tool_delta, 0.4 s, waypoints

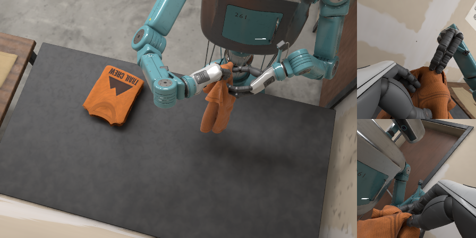R 115 1057 487, 50 82 27, 77 -57 29, 0, tips 14 38 126, 21 51 126, 5 52 126. L 158 1116 505, -86 38 35, 37 0 93, 47, tips 15 -16 124, 21 -78 126, 4 -78 125. Base. Camera 1528, -2 95 31, 100 2 0

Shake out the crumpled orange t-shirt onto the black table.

R500500500t506542477i497473486m500484491 L500500514500500500501t500500500i500500500m500500500
